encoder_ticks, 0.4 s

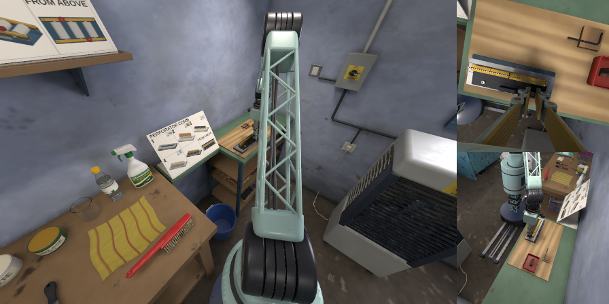R joints 56 51 85 0 44 119, 532 -739 915, 0 0 -100, 10 -100 0, 14. Torso joints 162. Base. Camera 36 147 1600, 50 -57 -65, -75 -66 0
2683,2631,3014,2047,2547,3399,14,162,0,0,2048

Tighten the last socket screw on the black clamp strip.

2683,2631,3015,2047,2546,2966,14,162,0,0,2048
